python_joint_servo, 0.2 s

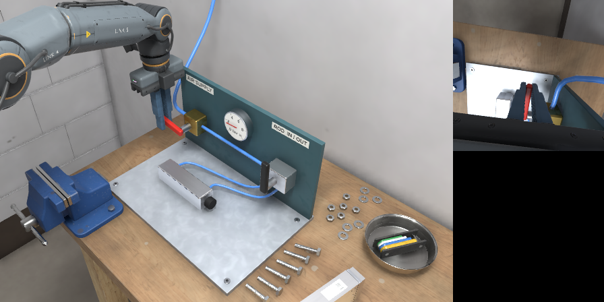R joints -18 47 62 -2 72 109, 754 224 993, 0 -3 -100, 100 0 0, 12. Torso joints 628. Camera 212 -553 1692, 53 54 -65, 71 -71 -1
arm.servo_j([-0.317, 0.825, 1.076, -0.030, 1.251, 1.898])
arm.gripper.move(0.012)
torso.move(0.628)

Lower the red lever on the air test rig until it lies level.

arm.servo_j([-0.313, 0.840, 1.090, -0.009, 1.219, 1.891])
arm.gripper.move(0.008)
